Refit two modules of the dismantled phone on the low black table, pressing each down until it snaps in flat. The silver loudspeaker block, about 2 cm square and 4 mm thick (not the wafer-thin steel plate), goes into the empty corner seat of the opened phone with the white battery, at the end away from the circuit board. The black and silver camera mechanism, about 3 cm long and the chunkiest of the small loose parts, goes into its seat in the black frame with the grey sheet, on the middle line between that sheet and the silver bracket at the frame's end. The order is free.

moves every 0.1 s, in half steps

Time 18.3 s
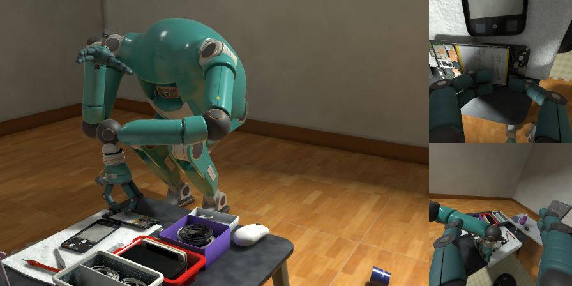C518 R419549595532511406412466466126t500425646i512574647m488574647e390616664 L434650558513599492415516551022t500520629i512480631m488481630e500591577

L500508500t500501501
hold
L502506499500500500500
Lt500502502
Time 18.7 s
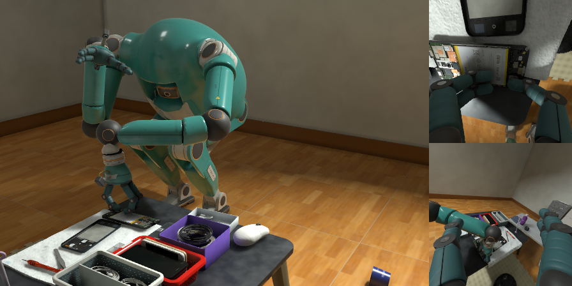C518 R419549595532511406412466466126t500425646i512574647m488574647e390616664 L434650558513599492415515551022t500520628i512480631m488481630e500591578

Lt500503502
hold
L502508499t500503503
Lt500503503
L502510499
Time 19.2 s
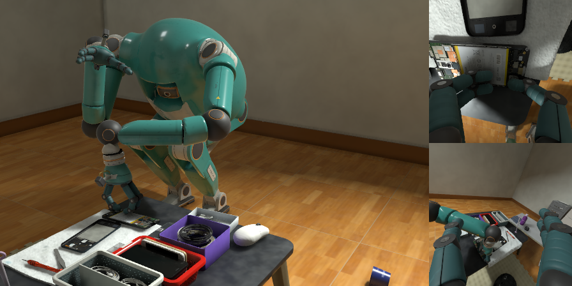C518 R419549596532511406412466466126t500425646i512574647m488574647e390616664 L434650558513599492415515551022t500520628i512480631m488481630e500591578

Lt500504503
Lt500504504
hold
Lt500505504
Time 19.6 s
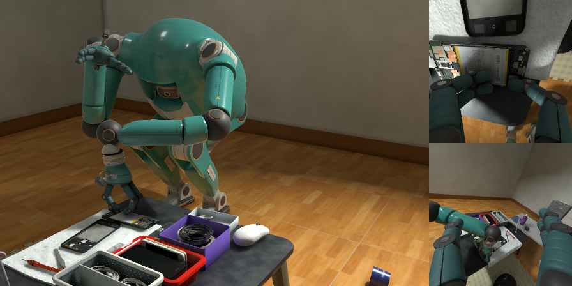C518 R419549596532511406412466466126t500425646i512574647m488574647e390616664 L434650558513599492415515551022t500520628i512480631m488481630e500591578

L502510499
L502514499t500505504
hold
Lt500506505
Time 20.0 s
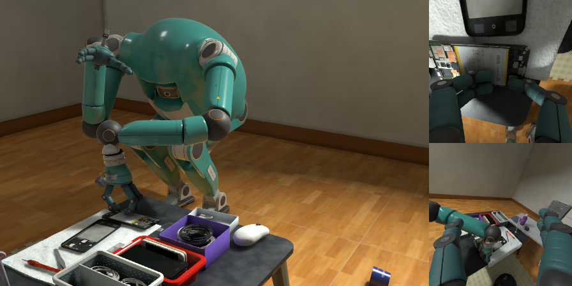C518 R419549596532511406412466466126t500425646i512574647m488574647e390616664 L434651558512599492415515551022t500520628i512480631m488481630e500591578

hold
hold
L502506499
L502502499t500507505
L500496500
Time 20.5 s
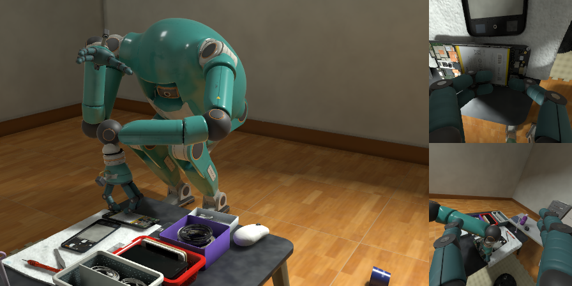C518 R419549595532511406412466466126t500425646i512574647m488574647e390616664 L434650557513599492415515551024t500522630i512480631m488481630e500591577

L500490500
L501480502
L500468500500498500500t500502501
L503462497497494505500t500497498
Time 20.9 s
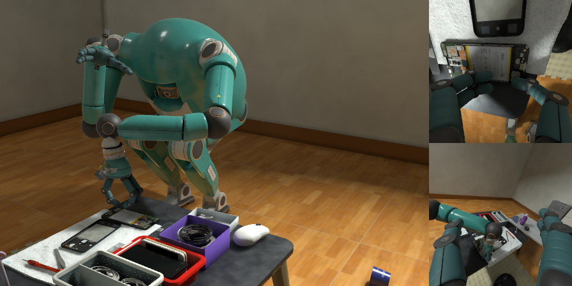C518 R419549595532511406412467466126t500425646i512574647m488574647e390616664 L434644557512599492415515550029t500526633i512480631m488481630e501589577

L508462493494490508500t500495497e522494497
L513470489492482513500t500495497
L517482488492476520500
L518486486490474522500t500499499
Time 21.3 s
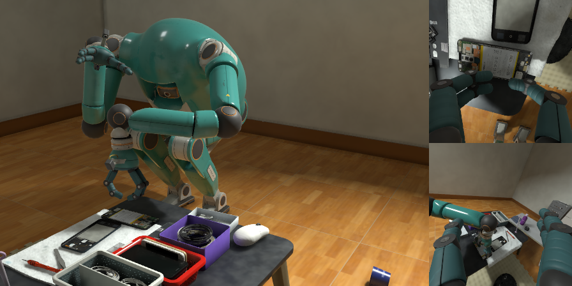C518 R419549595532511406412467466126t500425646i512574647m488574647e390616664 L437639555502599487407507536023t500521630i512480631m488481630e508588576

L516486486488474521500
L516486486488474521500
L516486486489474523500
L516486486489474523500
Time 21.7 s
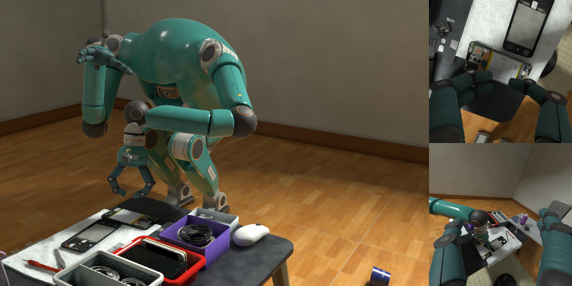C518 R419549595532511406412467466126t500425646i512574647m488574647e390616664 L440636552491597479402495519023t500521630i512480631m488481630e519588578

L516486486488476521500
L516486486488476521500
L516486486489474523500
L517488488489474523500
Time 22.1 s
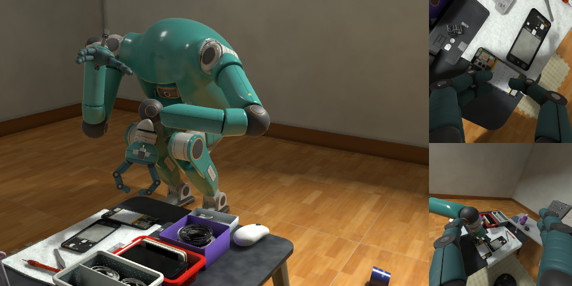C518 R419549595532511406412467466126t500425646i512574647m488574647e390616664 L444632548479592466403477498023t500521630i512480631m488481630e528588581

L517488488490474520500
L516488486492472520500
L518488484492470520500
L518490484494470519500
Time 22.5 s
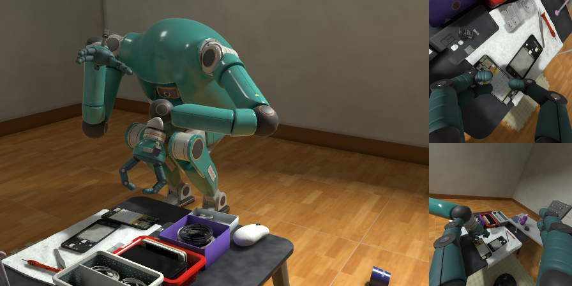C518 R419549595532511406412467466126t500425646i512574647m488574647e390616664 L448630544474585455410462479023t500521630i512480631m488481630e535589584

L518492484497468516500
L517494482502466514500
L518494479506466511500
L519496481507468508500
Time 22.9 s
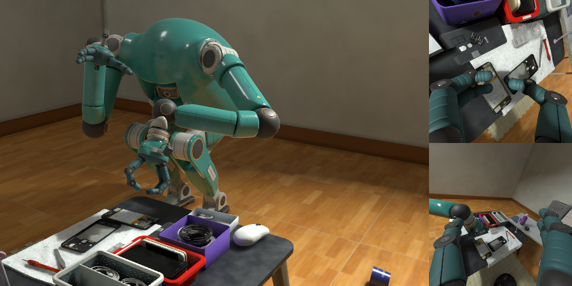C518 R419549595532511406412467466126t500425646i512574647m488574647e390616664 L452628540478584451422454456023t500521630i512480631m488481630e537592586

L517498482511468507500
L517500480515468506500
L517502480518468503500
L517502480520470502500
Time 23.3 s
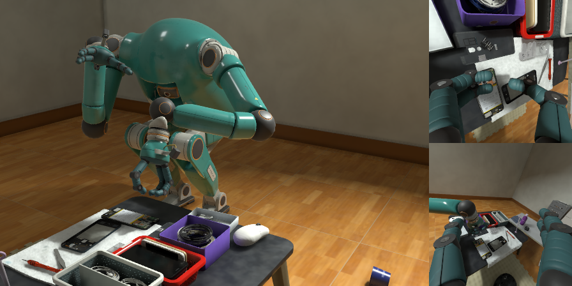C518 R419549595532511406412467466126t500425646i512574647m488574647e390616664 L456628536487589457437459434023t500521630i512480631m488481630e533593585

L515504482521470501500
L515504482521470501500
L515504482521472501500
L515504482521472499500
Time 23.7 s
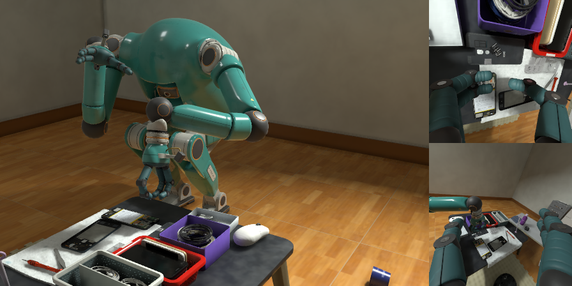C518 R419549595532511406412466466126t500425646i512574647m488574647e390616664 L460629532494595470454471416023t500521630i512480631m488481630e528593583

L515504482521472499500
L515504482521472501500e482482485
L517504480520470502500e484480484
L517504480519470500500
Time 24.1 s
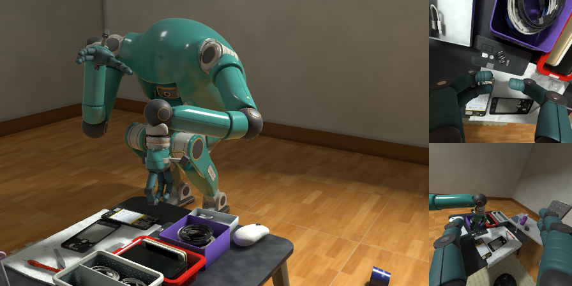C518 R419549595532511406412467466126t500425646i512574647m488574647e390616664 L463630528499599485475485404023t500521630i512480631m488481630e523590580

L515506482521472501500e481484487
L515508482520474502500e487476485
L514516485515478501500
L510530491508486499500
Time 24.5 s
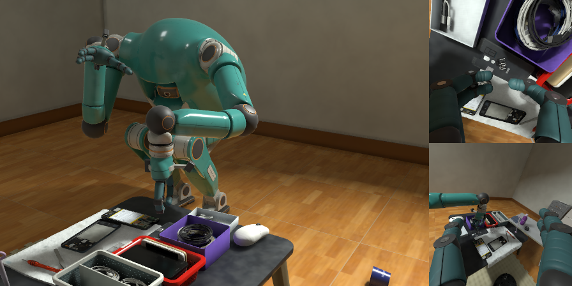C518 R419549595532511406412467466126t500425646i512574647m488574647e390616664 L466633526499600498491498400023t500521630i512480631m488481630e520587578

L503542497504494499500
L502536499
L500522500
L499510498
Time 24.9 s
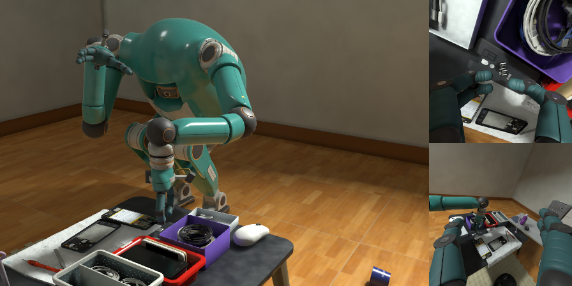C518 R419549595532511406412467466126t500425646i512574647m488574647e390616664 L466640525500600500494500400023t500521630i512480631m488481630e519589578

hold
hold
hold
L500508500t500505500i500495500m500494501
L502516499
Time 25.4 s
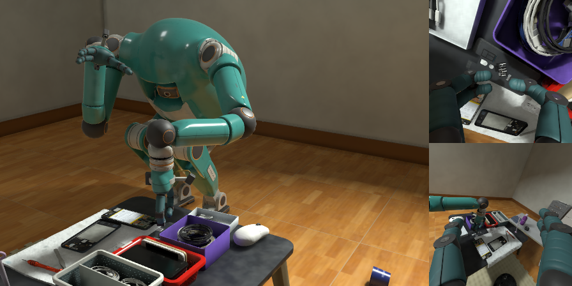C518 R419549595532511406412467466126t500425646i512574647m488574647e390616664 L466641525500600500494500400026t500522630i512479631m488480630e518589579

L501524497
L501528497m500498500
L501528497
L502526499
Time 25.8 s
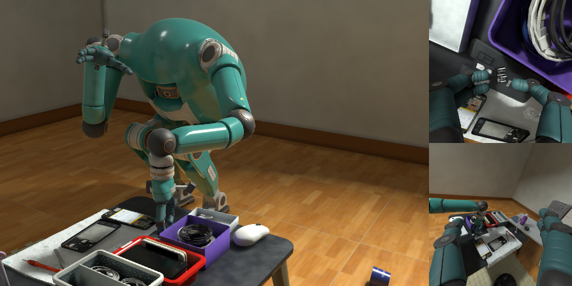C518 R419549595532511406412467466126t500425646i512574647m488574647e390616664 L467647524500600500494500400034t500526630i512475631m488475631e518591579

L502522499
L500516500
L499512498
L499508498
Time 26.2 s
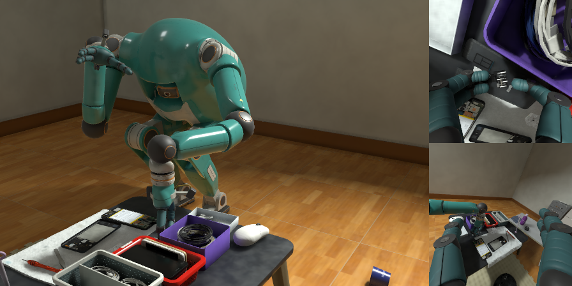C518 R419549595532511406412467466126t500425646i512574647m488574647e390616664 L467651524500600500494500400034t500526630i512475631m488475631e517592580

hold
L500500500
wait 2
Lt500494500i500505500m500505500
hold
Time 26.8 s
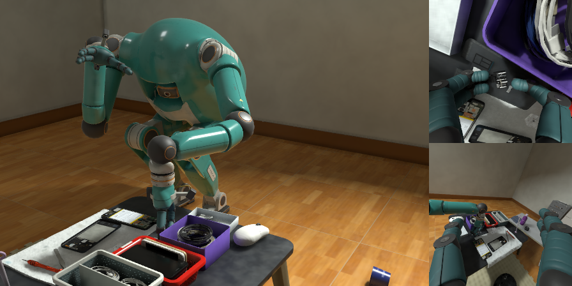C518 R419549595532511406412467466126t500425646i512574647m488574647e390616664 L467651524500600500494500400031t500525630i512476631m488476631e517592580

Lt500495500i500505500m500505500
Lt500497500i500505500m500505500
Li500505500m500505500
Lt500498500i500505500m500505500
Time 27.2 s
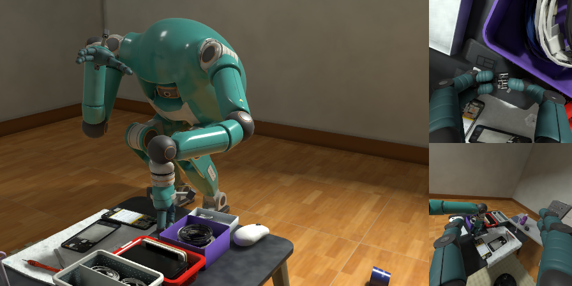C518 R419549595532511406412467466126t500425646i512574647m488574647e390616664 L467651524500600500494500400020t500520630i512482631m488482631e517592580

Lt500497500i500506500m500505500
Lt500501499i500501499m500505499
Lt500501499m500505500
Lm500505500
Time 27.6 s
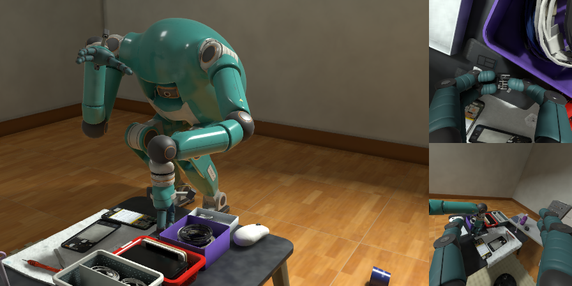C518 R419549595532511406412467466126t500425646i512574647m488574647e390616664 L467651524500600500494500400017t500520630i512484631m488488631e517592580

Lm500505500
Lm500505500
Lt500498500m500503500
Lt500495499i500502500m500501499
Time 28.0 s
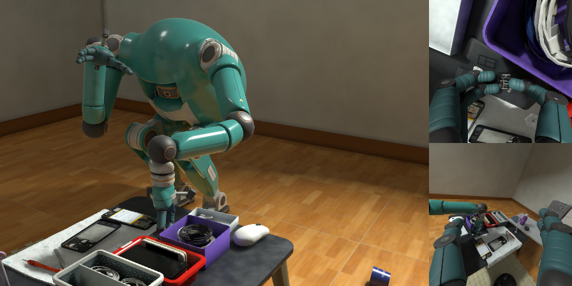C518 R419549595532511406412467466126t500425646i512574647m488574647e390616664 L467651524500600500494500400016t500521630i512484630m488492631e517592580

Lt500494498i500503499m500502498
hold
hold
Lt500496498i500502499m500502498
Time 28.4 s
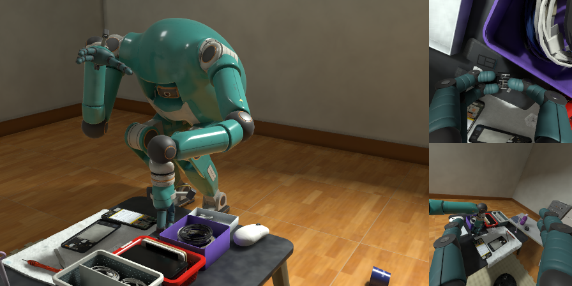C518 R419549595532511406412467466126t500425646i512574647m488574647e390616664 L467651524500600500494500400015t500520630i512485631m488491631e517592580

hold
hold
L500492500501502502500
L500484500500506500500
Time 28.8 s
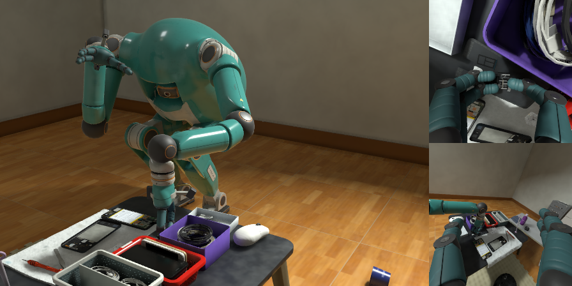C518 R419549595532511406412467466126t500425646i512574647m488574647e390616664 L467650524499600500493500400015t500520630i512484630m488491631e517592580

L500474500498512501500
L498468501496518501500
L496472501492522501500
L494478500487526500500
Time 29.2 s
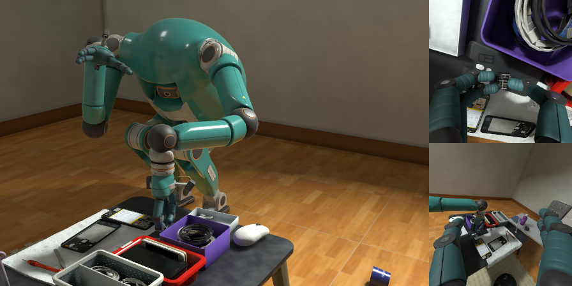C518 R419549595532511406412467466126t500425646i512574647m488574647e390616664 L466644524499600495479495402015t500520630i512484630m488491631e520590579

L494480500486530502500
L492482501486532502500
L491484499485532501500
L487484498485532499500e514498504
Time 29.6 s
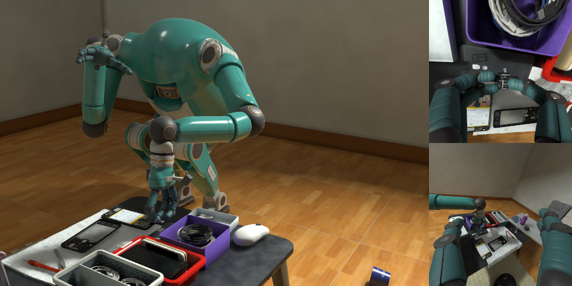C518 R419549595532511406412467466126t500425646i512574647m488574647e390616664 L464640524495599484456484412015t500520630i512484630m488491631e525588580

L485488499485532499500e509502503
L482492497484532497500
L482492497486532496500
L480492496486532496500
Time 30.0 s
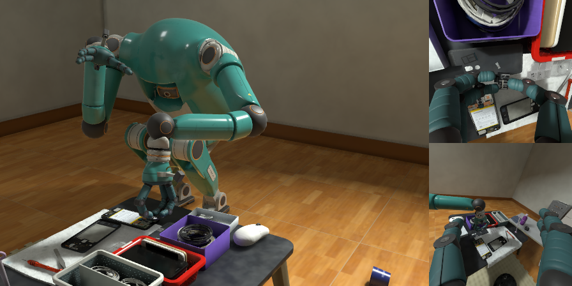C518 R419549595532511406412467466126t500425646i512574647m488574647e390616664 L460638523492596475435476428015t500520630i512484630m488491631e526588580

L480494496485532494500
L480494498485532494500
L480494496486532496500
L480494496486532496500
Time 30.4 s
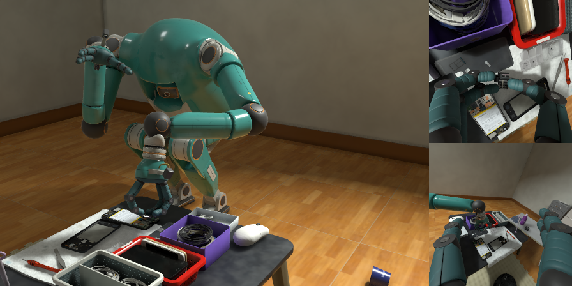C518 R419549595532511406412467466126t500425646i512574647m488574647e390616664 L456636522489594467421472446015t500520630i512484630m488491631e527587580

L480494496485532494500
L482494496485532494500
L480496496487532494500
L480496496487532494500
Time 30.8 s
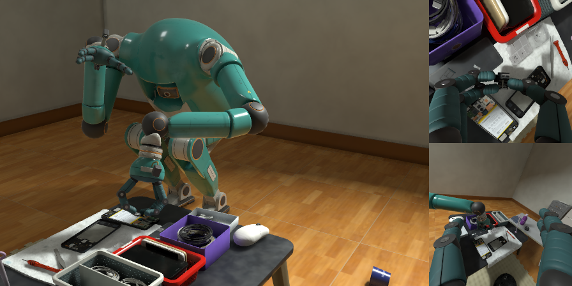C518 R419549595532511406412467466126t500425646i512574647m488574647e390616664 L451635521483590460408471473015t500520630i512484630m488491631e527586579

L480498496489532491500
L479498494490532489500
L479498494492532488500
L480500496492532488500
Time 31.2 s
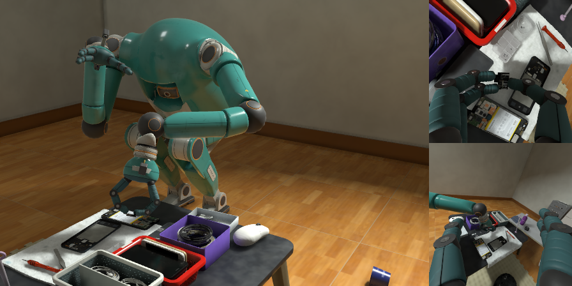C518 R419549595532511406412467466126t500425646i512574647m488574647e390616664 L446634520480588458402478499015t500520630i512484630m488491631e525584578

L478502497492532488500
L477502495491532486500
L479500494491532486500
L480500496491532486500
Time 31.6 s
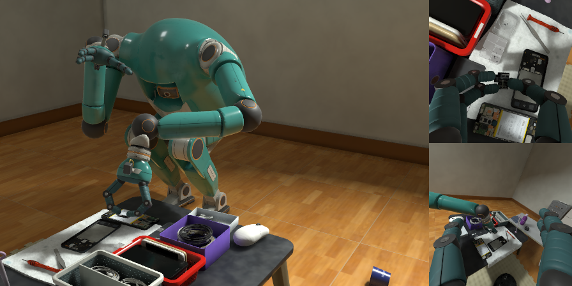C518 R419549595532511406412467466126t500425646i512574647m488574647e390616664 L442635519479587456404489525015t500520630i512484630m488491631e522583577

L480500496492530488500
L479502494492530488500
L479500494491532486500
L478500497491532486500
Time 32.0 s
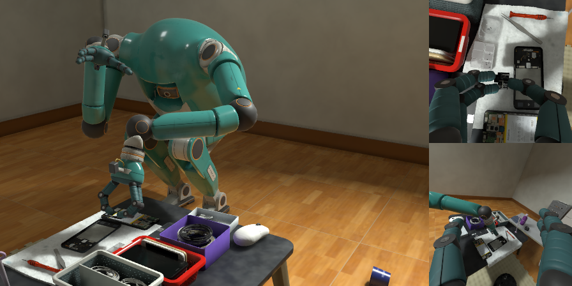C518 R419549595532511406412467466126t500425646i512574647m488574647e390616664 L437635518477587456412501548015t500520630i512484630m488491631e519582575

L479500494494532487500
L479504494494532487500
L477504495495532485500
L477504495497532484500
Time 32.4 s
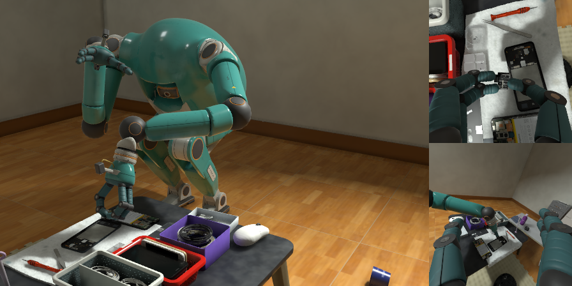C518 R419549595532511406412467466126t500425646i512574647m488574647e390616664 L432635517476587458427512568015t500520630i512484630m488491631e514581574

L479504494498532486500
L479504494498532486500
L479506494499532484500
L479504494499532484500
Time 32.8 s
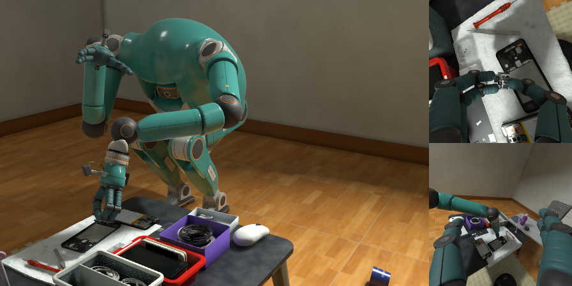C518 R419549595532511406412467466126t500425646i512574647m488574647e390616664 L427637516476590463448521583015t500520630i512484630m488491631e508580573

L479504494498532486500
L479506494498532486500
L479506494499530484500
L477504495499532484500
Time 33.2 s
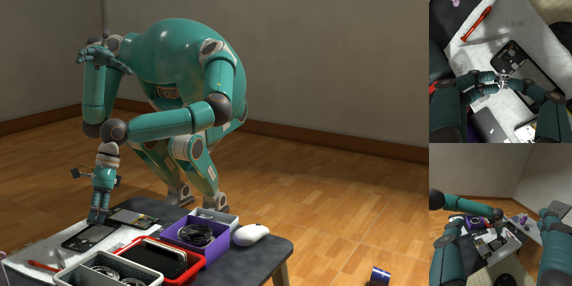C518 R419549595532511406412467466126t500425646i512574647m488574647e390616664 L423638515478592466469526592015t500520630i512484630m488491631e501578572

L479506494499532484500
L481508494499532484500
L482508496499532485500
L484508497499532485500
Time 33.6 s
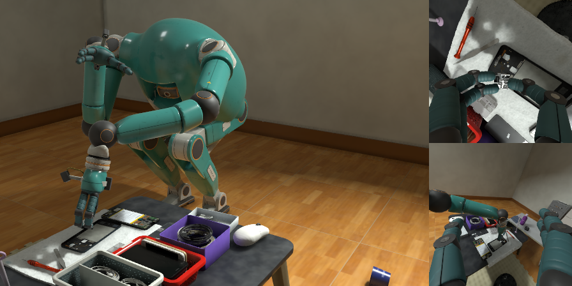C518 R419549595532511406412467466126t500425646i512574647m488574647e390616664 L418640514481594471499529596015t500520630i512484630m488491631e492577572

L486510496499532485500
L486510496501532485500
L489512497501532485500
L489510497499530485500i500501500m500502499
